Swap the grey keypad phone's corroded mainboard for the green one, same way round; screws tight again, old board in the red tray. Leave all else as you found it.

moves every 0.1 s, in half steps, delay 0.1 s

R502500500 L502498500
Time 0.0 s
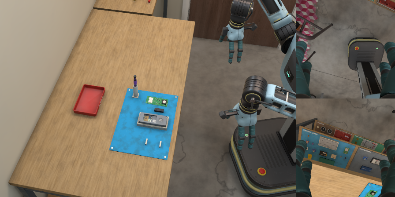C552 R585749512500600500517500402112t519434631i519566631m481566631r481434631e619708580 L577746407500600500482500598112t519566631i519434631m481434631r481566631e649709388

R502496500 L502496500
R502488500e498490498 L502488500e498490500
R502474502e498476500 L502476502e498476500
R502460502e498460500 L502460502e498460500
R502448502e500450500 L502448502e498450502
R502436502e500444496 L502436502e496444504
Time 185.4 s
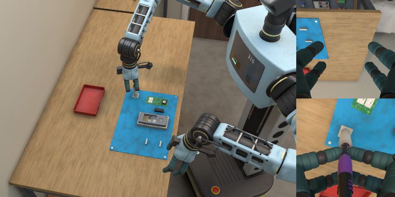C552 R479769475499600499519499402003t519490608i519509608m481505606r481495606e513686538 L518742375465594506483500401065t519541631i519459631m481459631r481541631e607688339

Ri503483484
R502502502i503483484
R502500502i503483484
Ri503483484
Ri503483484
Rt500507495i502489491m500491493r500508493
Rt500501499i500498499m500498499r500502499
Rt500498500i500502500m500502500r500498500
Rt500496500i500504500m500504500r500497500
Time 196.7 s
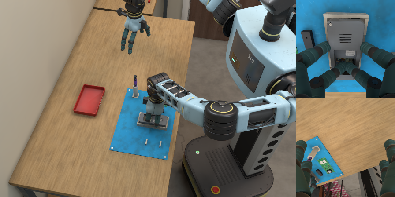C552 R484737513500600500559500581112t519434631i519566631m481565631r481434631e534691570 L503777441494600501483500401041t518528630i519471631m481496630r481505630e550696383

L502506498499500492500
L502506498499500492500
L502508498
L502508500498500496500
hold
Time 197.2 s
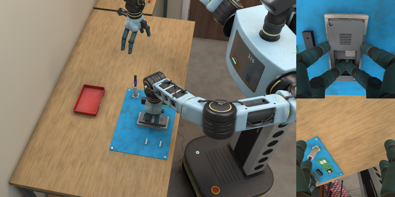C552 R484737513500600500559500581112t519434631i519566631m481565631r481434631e534691570 L503777441498600500483500401041t518528630i519471631m481496630r481505630e549697384

hold
L502508498500500498500
hold
hold
hold
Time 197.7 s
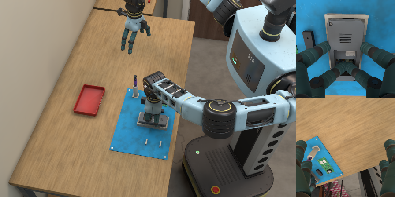C552 R484737513500600500559500581112t519434631i519566631m481565631r481434631e534691570 L503777441499600500483500401041t518528630i519471631m481496630r481505630e549697385

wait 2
L504506498500500504500
L504502498501500510500
L504496498502500518500
L506492497504500522500
L506486497504500524500
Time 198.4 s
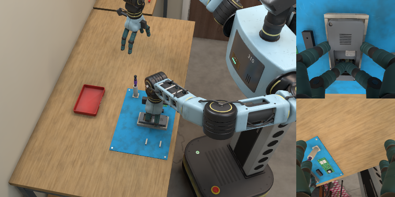C552 R484737513500600500559499581112t519434631i519566631m481565631r481434631e534691570 L503777441493600501483499401041t518528630i519471631m481496630r481505630e550695382

L508482497504500524500
L508478497504500524500e513470483
L508476499504500522500
L506472499504500520500
L506470499503500516500
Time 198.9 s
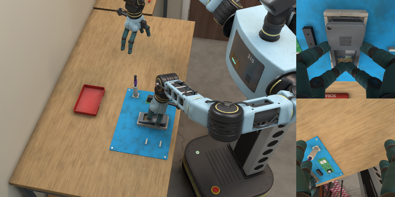C552 R484737513500600500559499581112t519434631i519566631m481565631r481434631e534691570 L503773440476597503483499401041t519528630i519471631m481496630r481505630e553689378

L504470498503500510500
L502470498
L502478500
hold
hold
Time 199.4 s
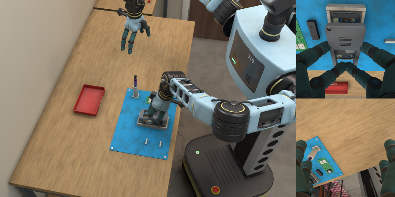C552 R484737513500600500559499581112t519434631i519566631m481565631r481434631e534691570 L503768440471596505483500401041t519528630i519471631m481496630r481505630e555687376

hold
hold
R505498491498486500500t500512500i500488500m500488500r500512500 L507476487503500512500
R509498483498468498500 L511456471504500524500
R514498473498444496500t500511500m500489500r500511500e489488487 L520454432504500524500e556466429
R517498462497424494500t500511500i500491499m500489500r500511500e484484481 L527466395e572476411
